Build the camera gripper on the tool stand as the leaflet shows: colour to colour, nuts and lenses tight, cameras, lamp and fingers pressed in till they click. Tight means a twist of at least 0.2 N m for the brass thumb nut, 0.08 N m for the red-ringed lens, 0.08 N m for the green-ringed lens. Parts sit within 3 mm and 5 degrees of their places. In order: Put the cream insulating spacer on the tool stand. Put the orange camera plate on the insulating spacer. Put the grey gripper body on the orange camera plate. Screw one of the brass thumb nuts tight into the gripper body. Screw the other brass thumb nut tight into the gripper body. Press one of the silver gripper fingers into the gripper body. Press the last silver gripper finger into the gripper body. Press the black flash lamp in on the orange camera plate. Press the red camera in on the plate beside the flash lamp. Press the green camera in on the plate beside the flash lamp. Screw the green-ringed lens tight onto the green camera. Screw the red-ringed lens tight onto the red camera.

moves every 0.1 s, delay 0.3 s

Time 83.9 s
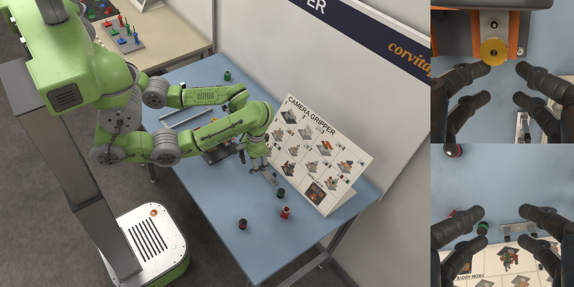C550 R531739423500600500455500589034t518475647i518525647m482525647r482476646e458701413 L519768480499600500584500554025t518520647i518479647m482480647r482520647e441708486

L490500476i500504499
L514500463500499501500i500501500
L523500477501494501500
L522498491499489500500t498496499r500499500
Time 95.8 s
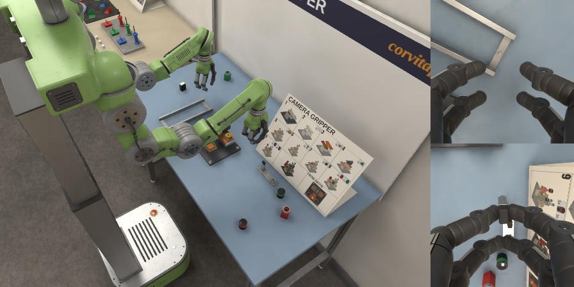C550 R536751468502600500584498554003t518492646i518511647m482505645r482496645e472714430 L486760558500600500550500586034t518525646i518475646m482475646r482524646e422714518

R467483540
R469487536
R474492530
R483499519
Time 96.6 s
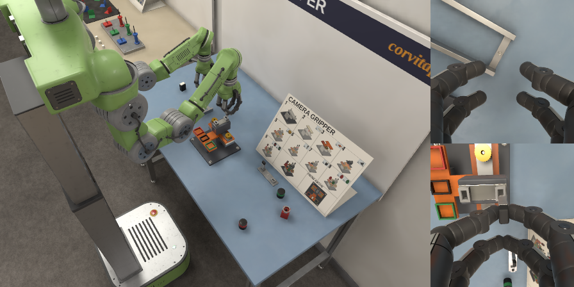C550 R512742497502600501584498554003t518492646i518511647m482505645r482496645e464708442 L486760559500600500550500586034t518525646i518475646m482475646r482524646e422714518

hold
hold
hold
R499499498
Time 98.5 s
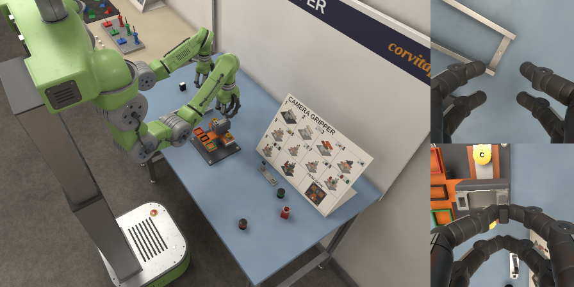C550 R512747497503600503585496553003t519492646i518511647m482505645r482496645e462712440 L486760559500600500550500586034t518525646i518475646m482475646r482524646e422714518

R499509498e500504499
R499511498499500500500e499504499
R499513498t499524486i500462475e498504499
R500500500500500500500t500526485i500462477e501500501
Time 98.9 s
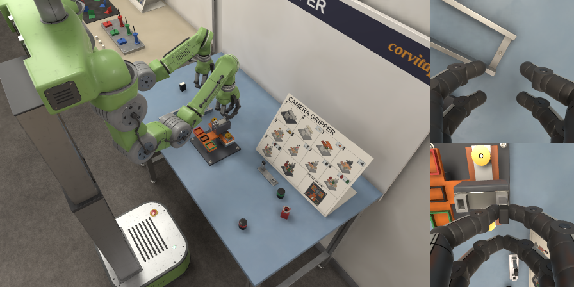C550 R512748497503600504585495553003t519492646i518511646m482505645r482496645e462712440 L486759558500600500550500586034t518525646i518475646m482475646r482524646e422714518

R500499499499500500500
R500501499
hold
hold
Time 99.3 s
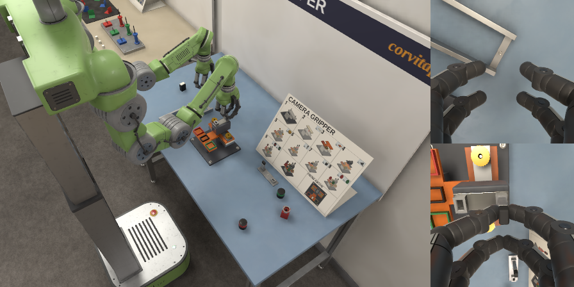C550 R512748497503600504585495553003t518492646i518511646m482505645r482496645e462712440 L486759558500600500550500586034t518525646i518475646m482475646r482524646e422714518

hold
R499500498499501500500
R499499498
R499499499
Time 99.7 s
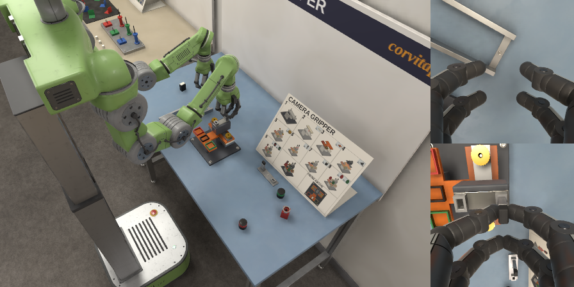C550 R512748497503600504584495553003t519492646i518511646m482505645r482496645e462712440 L486760558500600500550500586034t518525646i518475646m482475646r482524646e422714518

hold
hold
R499500499t500514493i500479490m500482490r500518490
Rt500499500i500499500m500499500r500501500
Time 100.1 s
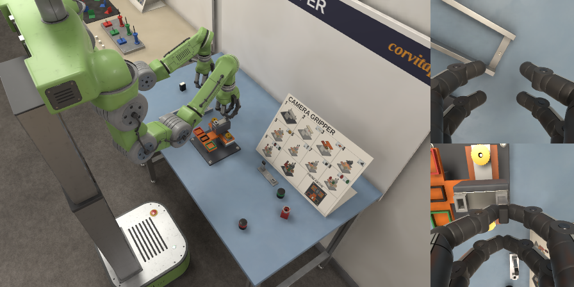C550 R512748497503600503585496553003t519492646i518511647m482505645r482496645e462712440 L486760559500600500550500586034t518525646i518475646m482475646r482524646e422714518

Ri500501500m500501500r500499500
R499499499t500499500i500501500m500501500r500499500
R499495499t500499499i500501499m500501499r500499499
R500490498t500498499i500502499m500502499r500498499
R505486492t500491500i500508499m500509500r500490500e503486499 Le501500501
R511485485t500488500i500511500m500513501r500485501
R520496475499499501500i500507500m500512501
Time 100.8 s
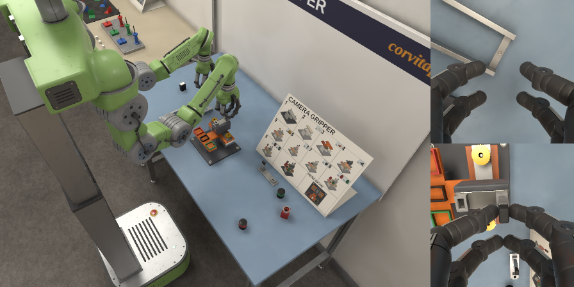C550 R512747497503600503585496553009t519489646i518514647m482508645r482493645e462711440 L486760559500600500550500586034t518525646i518475646m482475646r482524646e422714518

R527510468t500496500r500492501e510498489 Le501501501
R530517465m500504501
R529520465
R529521465499499501500r500499500
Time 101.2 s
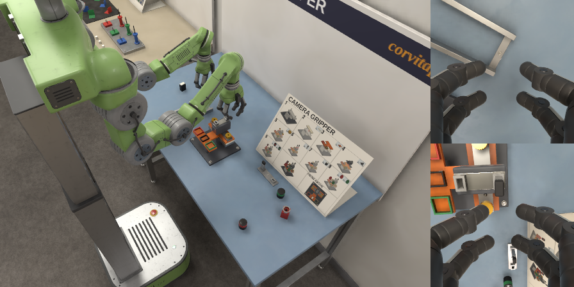C550 R517743491503600502585496553029t519478646i518523647m482519646r482481646e463707438 L486760559500600500550500586034t518525646i518475646m482475646r482524646e422714518

R529521466
R529520466
R528520465499500500500
R528521466
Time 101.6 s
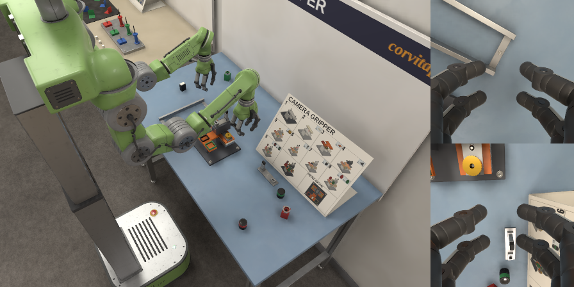C550 R530752476501600501584498554030t519477646i518523646m482523647r482478646e468710432 L486760558500600500550500586034t518525646i518475646m482475646r482524646e422715518

R527521467
R523521472
R518519478499499499500
R510515487
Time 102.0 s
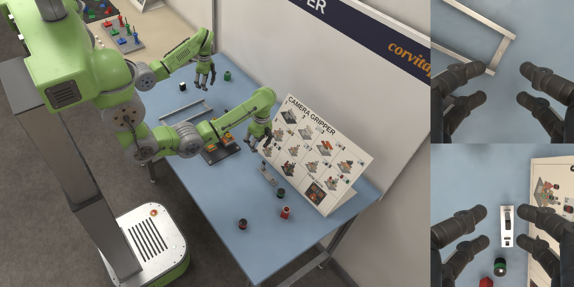C550 R543761462500600500584500554030t519477646i518523646m482523647r482477646e474712428 L486760558500600500550500586034t518525646i518475646m482475646r482524646e422715518

R503510495
R499505499
hold
R499499500500500500500
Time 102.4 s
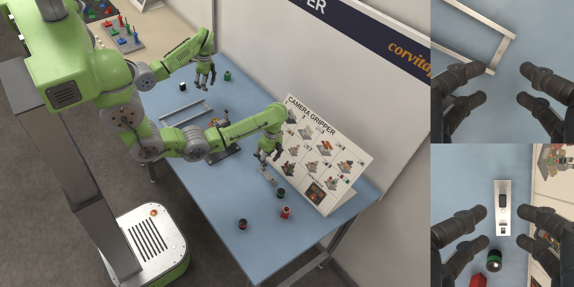C550 R551769452500600500583501555030t519477646i518523646m482523647r482477646e479713425 L486760558500600500550500586034t518525646i518475646m482475646r482524646e422715518

hold
hold
R498506500t500502500i500498500m500497499r500502500
R498512501t500504500i500496500m500494499r500504500
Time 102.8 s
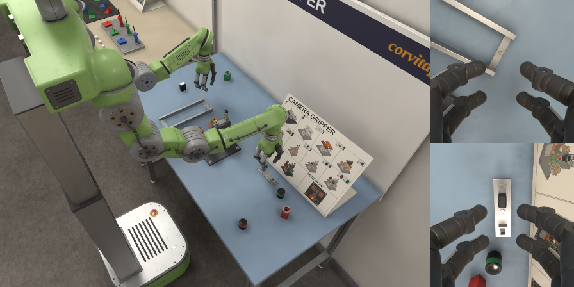C550 R551771452500600500583500555030t519477646i518523646m482523647r482477646e479713425 L486760558500600500550500586034t518525646i518475646m482475646r482524646e422715518

R498516501i500496500m500495500r500504500
R498516500501501500500t500504500i500496500m500496500r500504500
R499513499t500504500i500496500m500496500r500504500
R499508500t500504500i500496500m500495500r500504500
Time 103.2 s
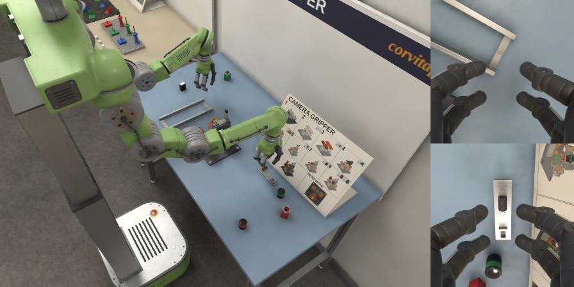C550 R551774452500600499583500555026t519479646i518521646m482521646r482479646e479714425 L486760558500600500550500586034t518525646i518475646m482475646r482524646e422715518

Rt500504500i500496500r500504500
R499500500t500504500i500496500m500496500r500504500
Rt500504500i500495500m500495500r500504500
Rt500504500i500495500r500504500
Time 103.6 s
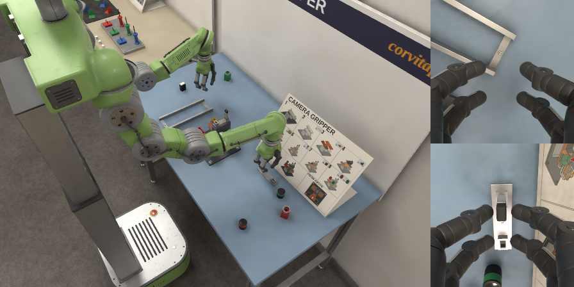C550 R551780452499600500584500554016t519485646i518517646m482515646r482484646e479715425 L486760558500600500550500586034t518525646i518475646m482475646r482524646e422715518

Rt500504500i500495500m500495500r500504500
Rt500499500i500501500m500495500r500504500
Ri500501499m500495500r500505500
Rr500505500
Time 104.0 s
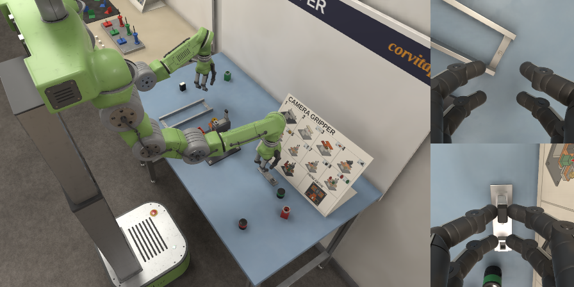C550 R551780452500600500584500554008t519489646i518513647m482510646r482488646e479715425 L486760558500600500550500586034t518525646i518475646m482475646r482524646e422715518

Rt500501499i500497499m500499499r500501499
Rt500511495i500483493m500485492r500514492
Rt500521490i500471484m500472482r500527483
Rt500526485i500464477m500465475r500534476
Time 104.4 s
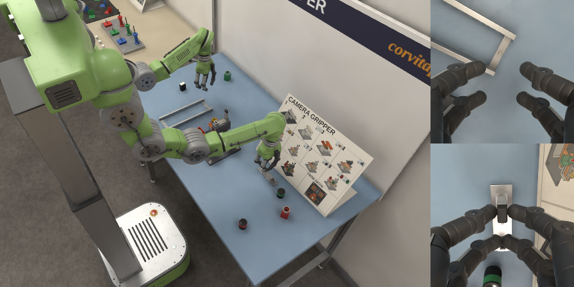C550 R551780452500600500584500554010t519488647i518513646m482506647r482492647e479715425 L486760558500600500550500586034t518525646i518475646m482475646r482524646e422715518

Rt500525486i500465478r500533477
Rm500467477
hold
hold
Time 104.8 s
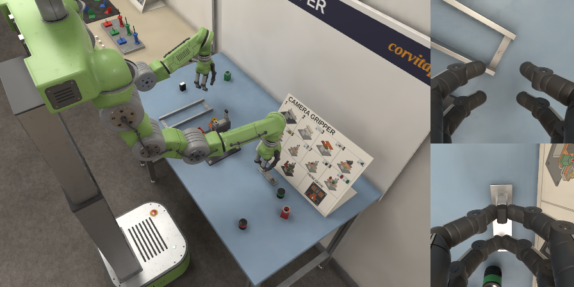C550 R551780452500600500584500554004t519491645i518510645m482504645r482494645e479715425 L486760558500600500550500586034t518525646i518475646m482475646r482524646e422715518

R499494500 L496501502500498500500t500503500i500497500m500497500r500504500
R497487500 L492502506500496500500
R492477504 L485505513500494500500r500503500
R486470509 L479507519500491500500
R478465516 L473510524500487500500
R470464521 L469512529500484500500
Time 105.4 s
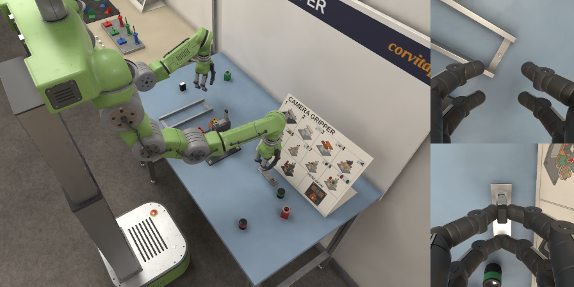C550 R551777453500600500584500554004t519491645i518510645m482504645r482494645e478715425 L485760560500600500548500588038t518527646i518473646m482473646r482527646e422715519

R466466525499499501500 L467513532500483500500
R465468526 L466513532500483500500
R464469527 L467514531501483500500
R463471527 L469515529501484500500
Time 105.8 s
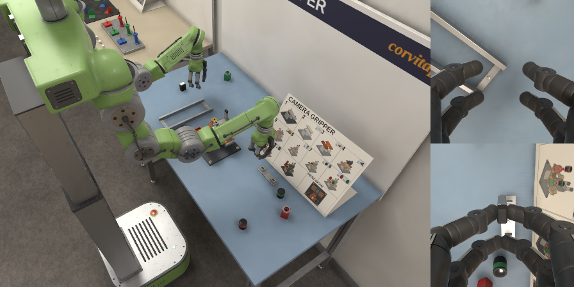C550 R543764459501600501584499554004t519491645i518510645m482504645r482494645e473714426 L475765570500600500531501595039t518528646i518472646m482472646r482528646e416718521

R462475528 L473514525501487500500
R460478529499500502500 L478514519501490500500
R459481529 L487512511501494500500
R459484529 L495509504501497500500
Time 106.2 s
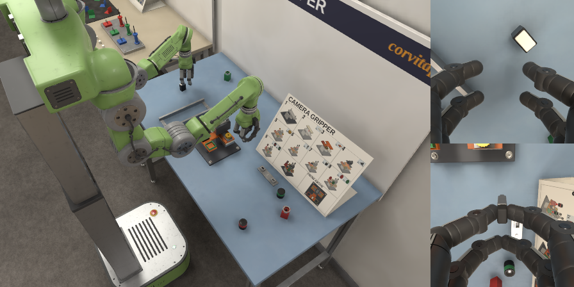C550 R525749472501600500583500555003t519491645i518510645m482504645r482494645e464710430 L459772585500600499504501600039t518528646i518472646m482472646r482528646e409720527

R463489526 L498505500
R469494522
R480501514 L500499498500500500500
R489506506
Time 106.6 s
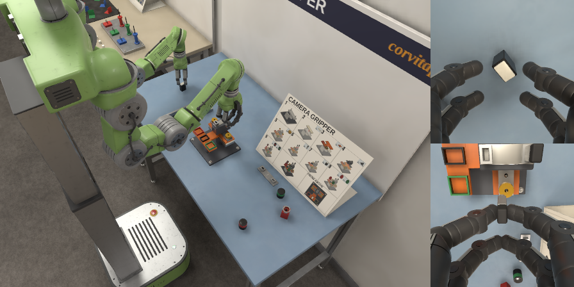C550 R510742483500600499583501555003t519491645i518510645m482504645r482494645e459706433 L455777589500600500496500600039t518528646i518472646m482472646r482528646e408720528

R496505501
hold
hold
hold
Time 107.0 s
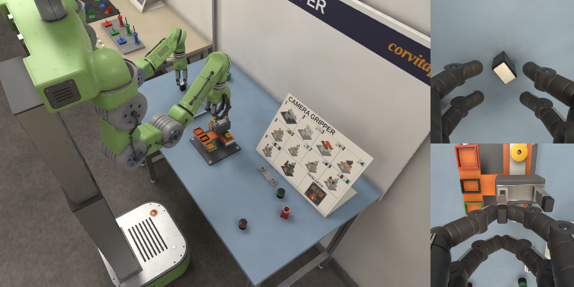C550 R501742490499600499583501555003t519491645i518510645m482504645r482494645e455706435 L454777589500600500496500600039t518528646i518472646m482472646r482528646e408720528

hold
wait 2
R500499498 L500499498
hold
hold
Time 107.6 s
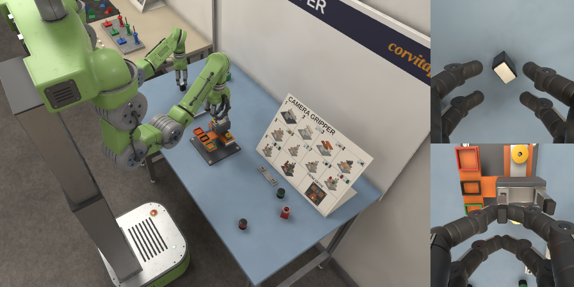C550 R501743490499600499583502555003t519491645i518510645m482504645r482494645e455707435 L455777589500600500496500600039t518528646i518472646m482472646r482528646e408720528

hold
R500501498
R500503498501500499500
R500504499
R499505499e499502500
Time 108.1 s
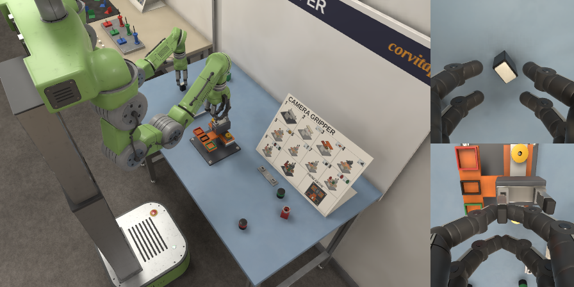C550 R501743490499600499583502555003t519491645i518510645m482504645r482494645e455707434 L455777589500600500496500600039t518528646i518472646m482472646r482528646e408720528

R499505499e499501500
R499505498e500502500
R499505498e500503501
R500505499e500502500
